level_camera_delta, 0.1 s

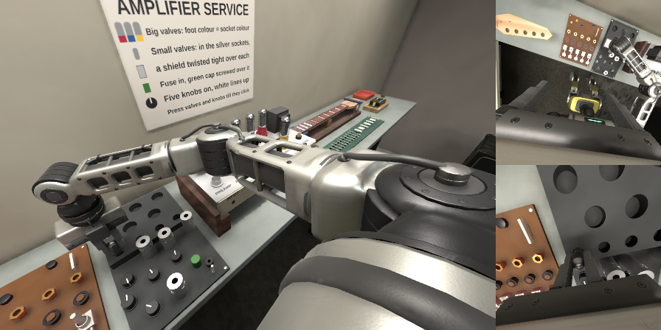R -331 443 248, -1 100 0, 74 1 67, 21. L -351 -81 22, 0 100 0, 67 0 74, 110. Base. Head -48 38. Camera 497, 0 61 79, 100 0 0

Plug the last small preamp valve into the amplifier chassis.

R507471503500500500479 L500500500 B500500500
